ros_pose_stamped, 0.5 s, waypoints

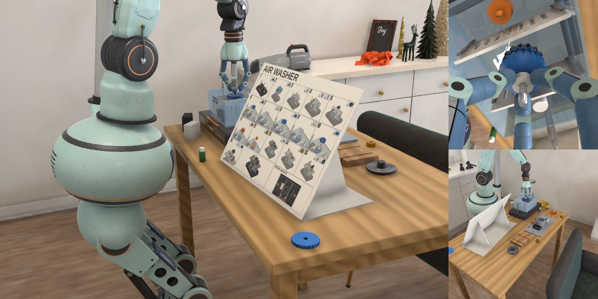R 317 143 153, 0 0 -100, 62 -78 0, 17, tips 0 -17 146, 14 8 146, -15 8 146. Base. Camera -182 -1335 496, 28 90 -34, 95 -31 -4
pose: {position: {x: 0.3168, y: 0.1433, z: 0.1534}, orientation: {x: -0.944, y: -0.330, z: 0.002, w: 0.001}}
gripper: {position: 0.0175}
thumb: {thumb_x: 0.0000, thumb_y: -0.0168, thumb_z: 0.1461}
index: {index_x: 0.0141, index_y: 0.0084, index_z: 0.1461}
middle: {middle_x: -0.0150, middle_y: 0.0079, middle_z: 0.1458}
base: {forward: 0.0000, left: 0.0000, turn_left: 0.000}

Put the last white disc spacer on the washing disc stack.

pose: {position: {x: 0.3171, y: 0.1435, z: 0.1447}, orientation: {x: -0.944, y: -0.331, z: 0.000, w: 0.001}}
gripper: {position: 0.0029}
thumb: {thumb_x: 0.0000, thumb_y: -0.0131, thumb_z: 0.1449}
index: {index_x: 0.0110, index_y: 0.0065, index_z: 0.1441}
middle: {middle_x: -0.0110, middle_y: 0.0059, middle_z: 0.1449}
